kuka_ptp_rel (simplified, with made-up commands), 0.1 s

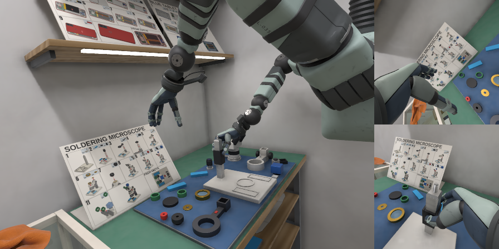R joints 109 30 38 113 -3 27 -13, 507 -25 142, 0 65 -76, 100 1 0, 17, tips 12 19 104, 12 59 105, 5 38 53, -8 36 46. L joints 151 42 38 117 51 -2 -23, 508 241 318, 0 0 -100, -100 0 0, 81, tips 13 10 103, 18 -89 104, 3 -89 105, -11 -90 102. Torso joints 779. Base. Camera 41 677 420, 65 -74 -18, -76 -65 -11

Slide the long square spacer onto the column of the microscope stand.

R: PTP_REL {A1 -2.46, A2 -0.37, A3 -0.12, A4 -1.48, A5 -1.63, A6 0.31, A7 -1.62}
R: GRIP(2.0)
L: PTP_REL {A1 -0.05, A2 0.01, A3 -0.02, A4 0.04, A5 -0.03, A6 0.08, A7 0.02}
